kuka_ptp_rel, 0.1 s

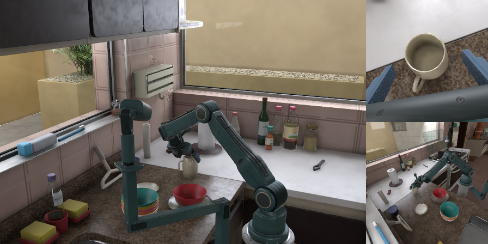R joints -13 45 82 50 31 -137, 589 -58 103, 28 -61 -75, -91 -42 0, 108. Camera -793 864 782, 80 -52 -29, -54 -84 0

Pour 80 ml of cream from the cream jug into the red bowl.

PTP_REL {A1 0.62, A2 1.21, A3 -0.11, A4 -0.70, A5 -0.90, A6 0.79}
